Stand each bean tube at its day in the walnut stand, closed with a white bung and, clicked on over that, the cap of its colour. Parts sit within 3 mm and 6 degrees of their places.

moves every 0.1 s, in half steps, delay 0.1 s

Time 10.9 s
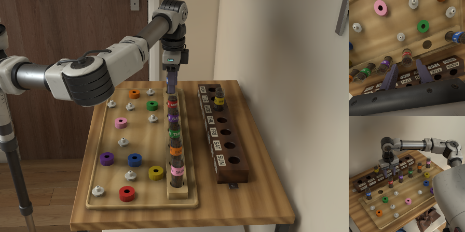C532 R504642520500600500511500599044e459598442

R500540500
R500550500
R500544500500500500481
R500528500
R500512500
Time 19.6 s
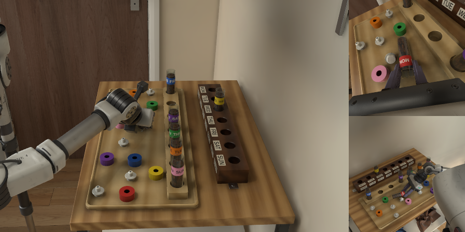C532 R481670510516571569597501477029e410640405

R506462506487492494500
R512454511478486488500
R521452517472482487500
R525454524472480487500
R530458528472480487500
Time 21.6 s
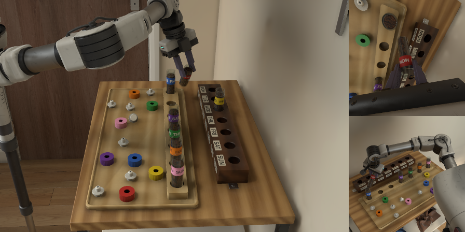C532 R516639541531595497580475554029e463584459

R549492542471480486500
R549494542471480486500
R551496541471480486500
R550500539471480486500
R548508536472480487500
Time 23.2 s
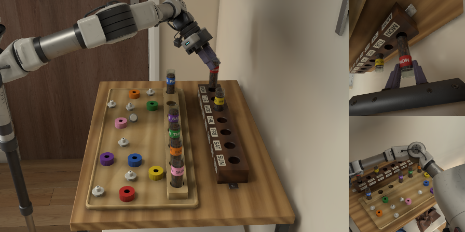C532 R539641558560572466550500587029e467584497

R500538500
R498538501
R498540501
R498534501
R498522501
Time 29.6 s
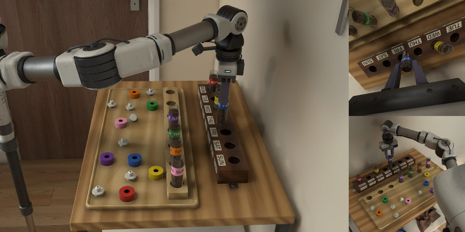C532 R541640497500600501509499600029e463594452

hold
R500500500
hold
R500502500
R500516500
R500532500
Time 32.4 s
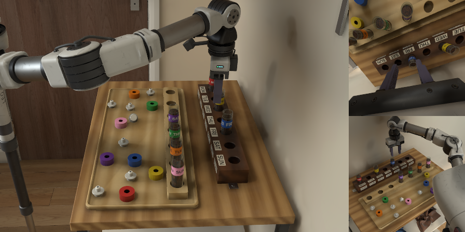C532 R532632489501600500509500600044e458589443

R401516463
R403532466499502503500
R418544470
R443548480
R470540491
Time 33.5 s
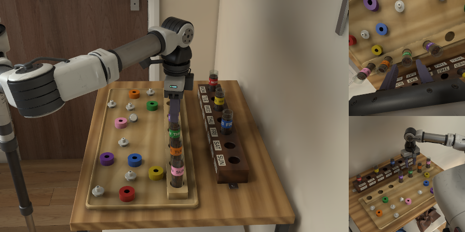C532 R506642480500600500511500599044e439592420

R500548500
R500542500502500499481
R500528500
R500512500
hold
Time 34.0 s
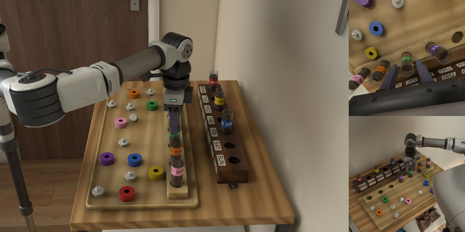C532 R506651480500600500511500599044e439597419

R500500500
hold
R500500500500500500494
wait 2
R500470500
R503438501
R519414504
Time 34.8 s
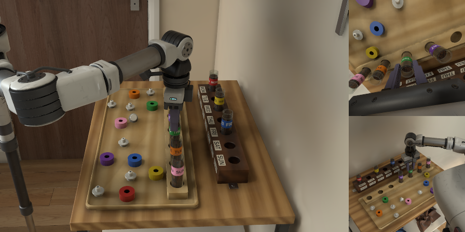C532 R506650480500600501511499599029e439596419

R540414514
R569444531
R588482550
R592510563
R588520571499498498500
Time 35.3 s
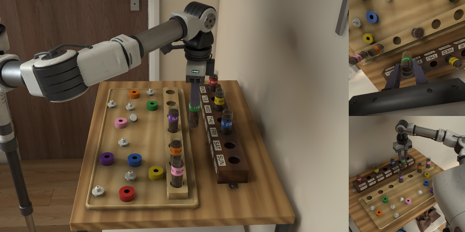C532 R521634487499600501511499599029e449589430

R581524578
R574524583499498498500
R559520574
R541512559
R522506533
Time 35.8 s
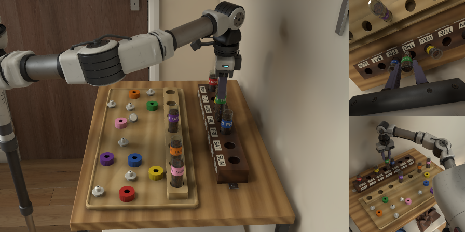C532 R540639507499600500509500600029e465593456

hold
hold
hold
R500518500
R500534500
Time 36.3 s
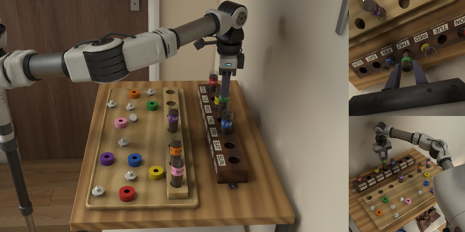C532 R542640510500600500509500600029e467594461

R500542500
R500538500
R499536498
R499534498
R500522500
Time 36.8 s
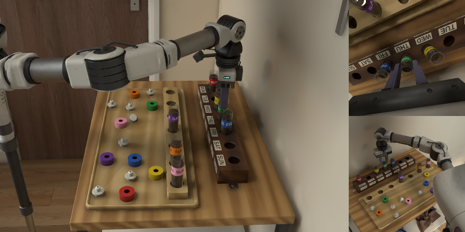C532 R542650509500600500509500600029e467598459

hold
hold
R500504500500500500515
hold
hold
hold
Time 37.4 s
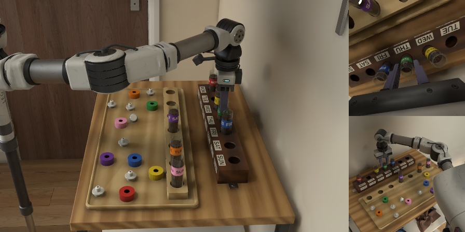C532 R542652509500600500509500600040e467599458

hold
hold
R500486500
R500462500
R494438499
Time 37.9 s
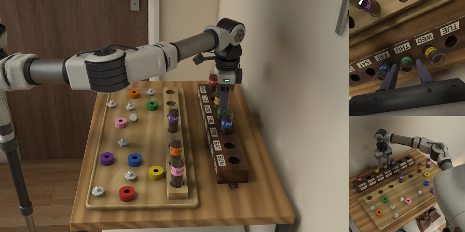C532 R542650509500600500509500600044e467599459

R485420496
R462428489
R433452482
R411482475
R403502473501502502500
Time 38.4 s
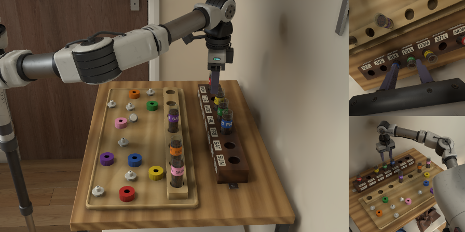C532 R534635508501600500509500600044e463590453

R403514473
R404524475
R416530479501502502500
R438532483
R463526491
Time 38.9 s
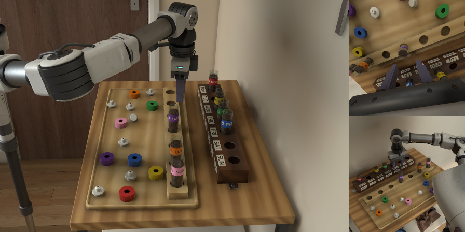C532 R508639501501600500511500599044e451590433

hold
R497504499
hold
hold
R500520500
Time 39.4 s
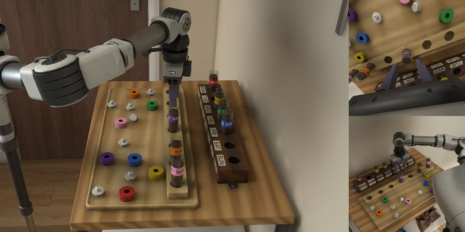C532 R505642500500600501511499599044e449591429

R500540500
R500548500
R500542500500500500481
R498528501
R500512500
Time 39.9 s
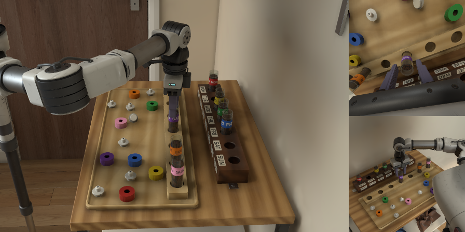C532 R505651500500600500511500599042e449595429

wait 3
R500502500500500500494
hold
hold
R500472500
R503440498
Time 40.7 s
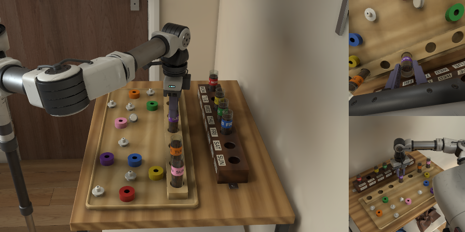C532 R505652500500600501511499599029e449596428

R515414497
R531410492
R561442476
R586482460
R598510449499498498500
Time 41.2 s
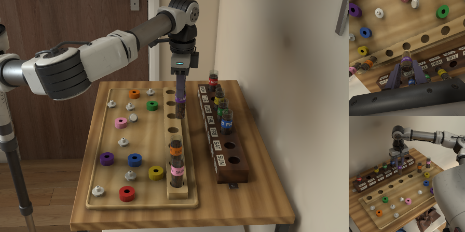C532 R512634497500600501511499599029e450589432

R598518442
R596522439499498498500
R591522438
R576520445
R558514457
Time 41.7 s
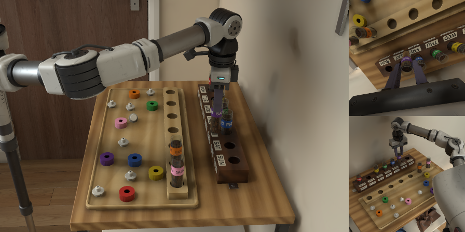C532 R534637484499600501510499600029e457593441

R532508476
hold
R502502499
hold
R500504500
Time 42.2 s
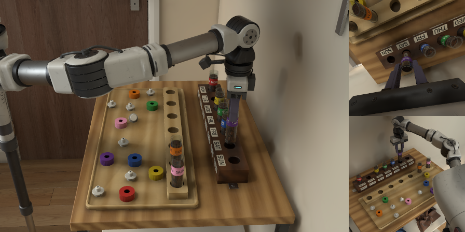C532 R544639477500600501510499600029e460595445

R500518500
R500532500
R500540500
R500540500
R500538500500498500500
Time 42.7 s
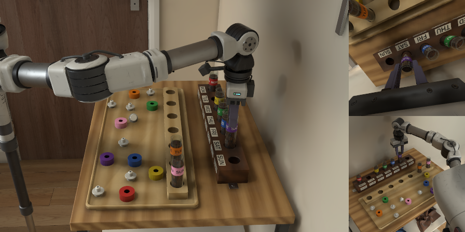C532 R544645477500600501510499600029e460597444

R500532500
R500520500
hold
hold
R500504500500500500515
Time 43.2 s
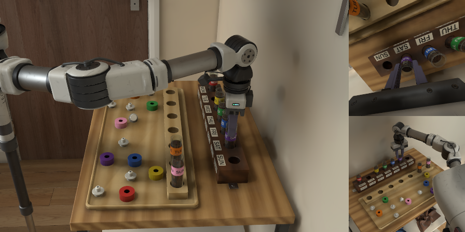C532 R544651477500600501509499600029e460601443

hold
hold
hold
hold
hold
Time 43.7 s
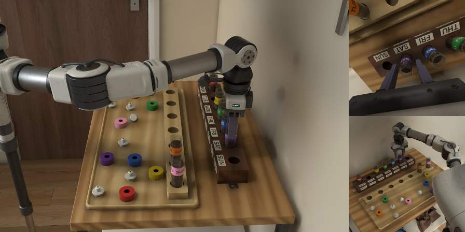C532 R544652477500600501509499600044e460601443

R500484500
R500460500
R494434494
R483418482
R466426463500502500500
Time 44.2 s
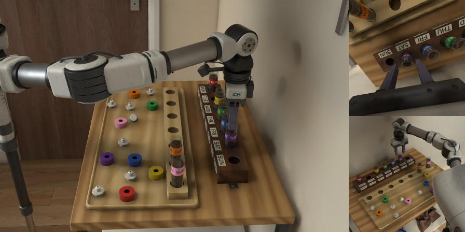C532 R543642476500600501509499600044e460597443

R446448444
R434474429
R428490423
R425502423498502501500
R425508423
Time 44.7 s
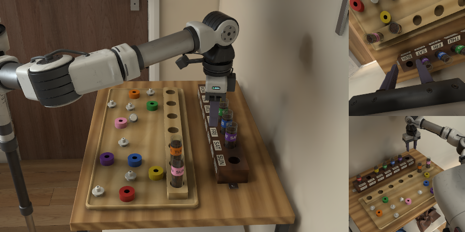C532 R527632460501600500510499600044e447591428

R426516424501502502500
R428526428
R440534439
R460540457
R477534477
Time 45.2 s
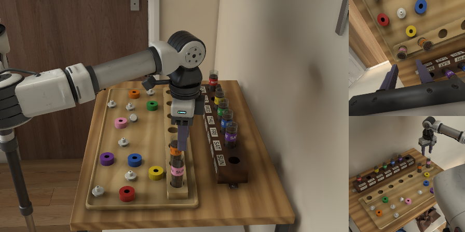C532 R510638442501600501511499599044e427593411

hold
hold
R500500500
hold
R500512500
R500530500
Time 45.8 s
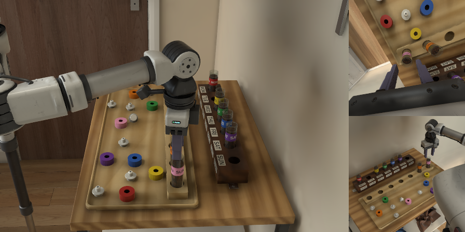C532 R508642440500600501511499599044e424595408

R500542500
R500546500
R500536500500500500481
R500520500
hold
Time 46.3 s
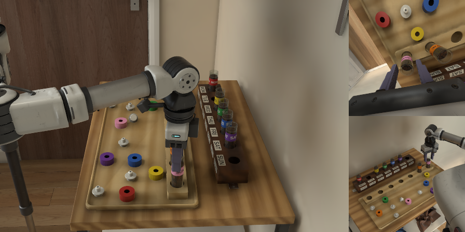C532 R508651440500600501511499599044e424600407

R500500500
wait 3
R500500500500500500494
hold
hold
R500474500
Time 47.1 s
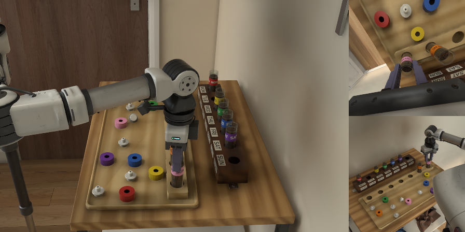C532 R508652440500600501511499599029e424600407

R501446502
R513424508
R528426520
R553454537
R576490550
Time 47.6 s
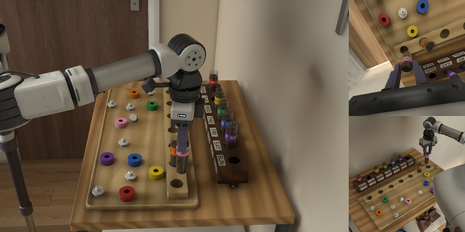C532 R512637443500600501511499599029e427594410

R587510555500498500500
R590514556
R591512550499498498500
R590510546
R578508535
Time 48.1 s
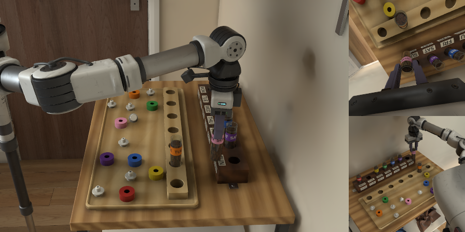C532 R535639456499600501510499600029e448594427

R561506520
R533502507
R513500501
hold
R500500500
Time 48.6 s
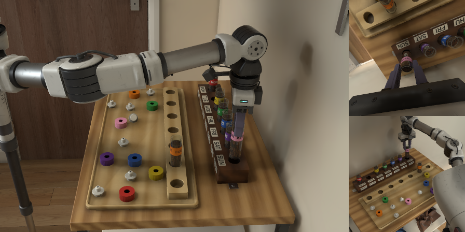C532 R545640460500600501510499600029e458595441

R500502500
R500516500
R499532498
R499542498
R498540501
R498538501
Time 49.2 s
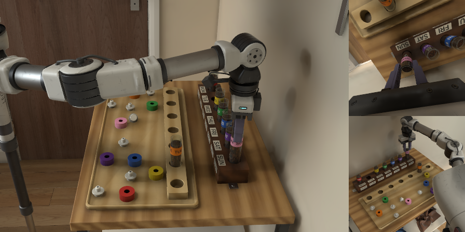C532 R545645460500600500510499600029e458598439

R500534500
R500522500
R500506500
hold
hold
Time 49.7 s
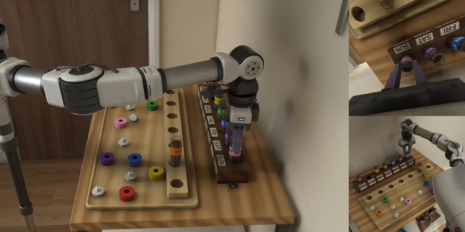C532 R545651460500600501510499600029e458601438

R500504500500498500515
hold
hold
hold
hold
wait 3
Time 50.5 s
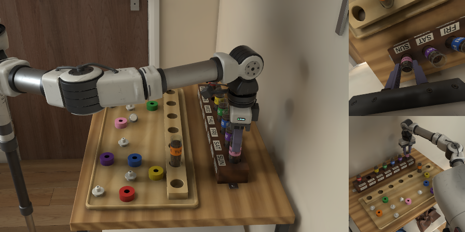C532 R545652460500600501509499600036e458601438

hold
hold
R500484500
R500458500
R493432500
R481414501
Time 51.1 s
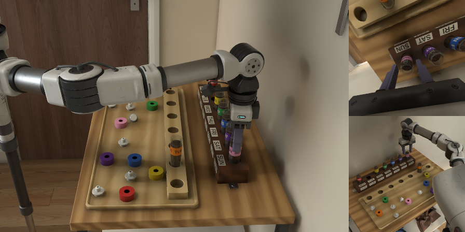C532 R545650460500600501509499600044e458600438

R456418498500502500500
R427440498
R404470496
R396494499501502502500
R396516499
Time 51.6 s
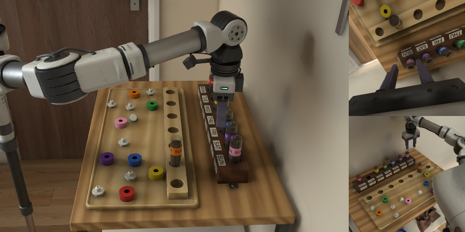C532 R531631460501600500510500600044e448590429

R398534498501502502500
R415544499
R442548500
R469540501
R488522501
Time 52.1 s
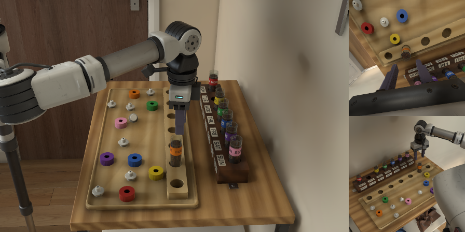C532 R508639460501600500511500599044e431593414

hold
hold
R500520500
R500540500
R500548500
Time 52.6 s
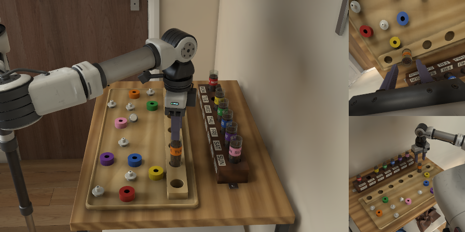C532 R507643460500600501511499599044e430595412

R500544500500500500481
R498528501
R500512500
R500502500
hold
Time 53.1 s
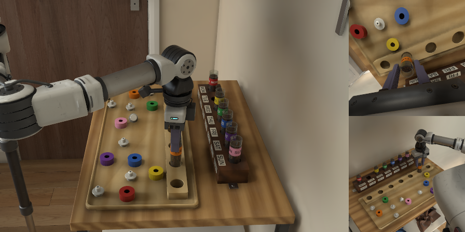C532 R507652460500600500511500599029e431599411

hold
R500500500500500500494
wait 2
R500472500
R501442502
R504416509
R508412526
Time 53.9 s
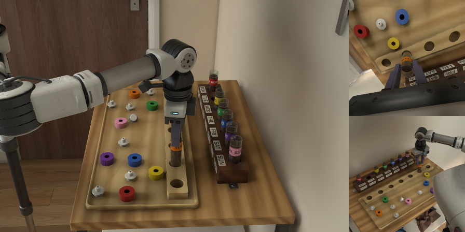C532 R507646460500600501511499599029e430596412

R515438559
R524476587
R530500603
R531510604
R532512603
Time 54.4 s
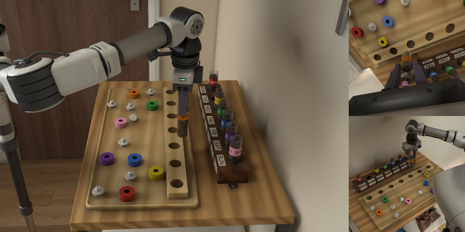C532 R511634474500600500511500599029e441589422

R532512603500498500500
R534512605
R534512605
R535510604
R536508601
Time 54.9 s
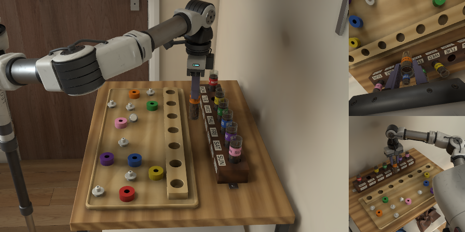C532 R521637504499600500510500599029e457590441

R539508602
R540508601
R543506601501498497500
R547504596
R547504574
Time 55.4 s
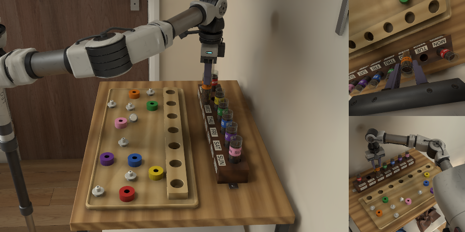C532 R530639528499600500510500599029e468592467

R542502549
R526500521
R509500506500500500500
hold
hold
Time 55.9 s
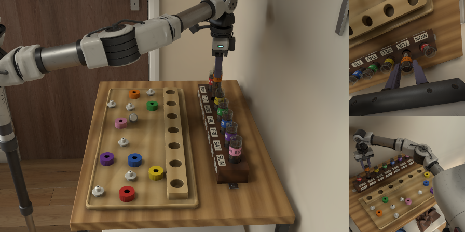C532 R539640542500600500509500600029e471594485

R500516500
R499532498
R499542498
R500538500
R500538500
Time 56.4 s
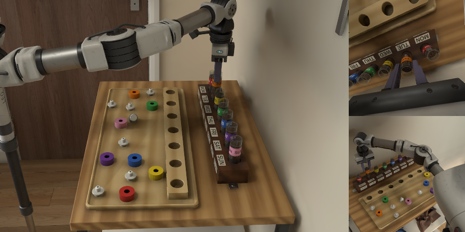C532 R539645542500600500509500600029e471597484

R500534500
R500520500
hold
R500504500
hold
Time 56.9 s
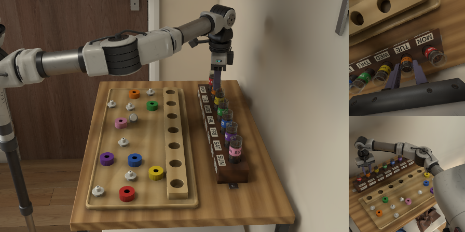C532 R539651542500600501509499600029e472600483

R500504500500500500515
hold
hold
hold
hold
hold
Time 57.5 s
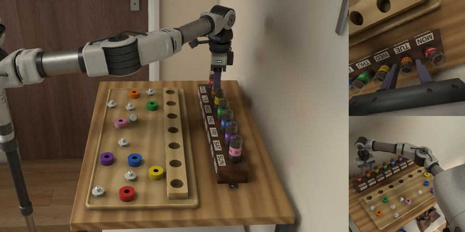C532 R539652542500600501509499600044e472600483

R500494500
R500470500
R497440499
R487414499
R471406500500500500495
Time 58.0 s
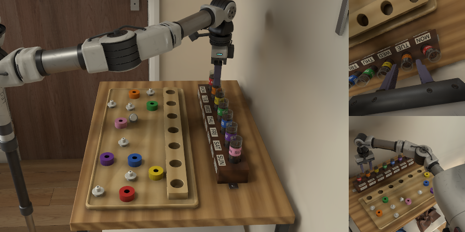C532 R539646542500600501509499600044e471597483

R438428498
R407462497500500500491
R391494495
R388510498499500503490
R388524498499500503500e482490437
